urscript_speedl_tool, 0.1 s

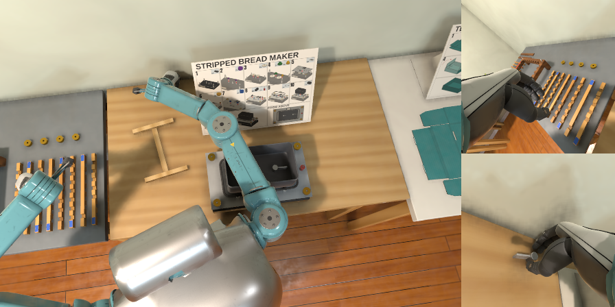R -232 1167 652, -1 100 0, 29 0 96, 30, tips 15 24 124, 23 69 125, 6 69 125. L -525 934 206, 0 100 0, 96 0 -28, 26, tips 15 -26 124, 25 -67 125, 6 -67 125. Base. Camera 1195, 0 95 32, 100 0 0

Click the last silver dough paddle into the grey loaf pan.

speedl(in_tool([0.000, 0.000, 0.000, 0.00, 0.00, 0.00]), a=5) # right
rq_move(188) # right
set_thumb([-0.001, 0.021, 0.000]) # right
set_index([0.000, -0.025, 0.000]) # right
set_middle([0.000, -0.021, 0.000]) # right
speedl(in_tool([0.000, 0.000, 0.000, 0.00, 0.00, 0.00]), a=5) # left
rq_move(186) # left
set_thumb([0.000, 0.000, 0.000]) # left
set_index([0.000, 0.000, 0.000]) # left
set_middle([0.000, 0.000, 0.000]) # left
set_base([0.000, 0.000, 0.00])
